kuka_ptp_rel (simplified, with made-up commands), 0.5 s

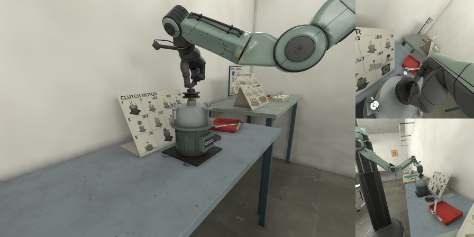R joints -89 39 78 -47 -111 74, 240 614 289, 11 -1 -99, 99 -9 11, 5, tips 21 38 129, 24 70 131, 8 54 75, -13 51 67. Torso joints 705. Base. Camera -434 366 337, 88 42 -24, 42 -91 -4

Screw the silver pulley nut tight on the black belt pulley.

PTP_REL {A1 5.73, A2 -11.54, A3 21.06, A4 18.78, A5 18.43, A6 -38.59}
GRIP(16.2)
SET_thumb({thumb_x 0.9, thumb_y -7.1, thumb_z 0.9})
SET_index({index_x -1.1, index_y 9.8, index_z -0.7})
SET_middle({middle_x 0.0, middle_y -1.0, middle_z 6.1})
SET_ring({ring_x 0.0, ring_y -0.5, ring_z 5.1})
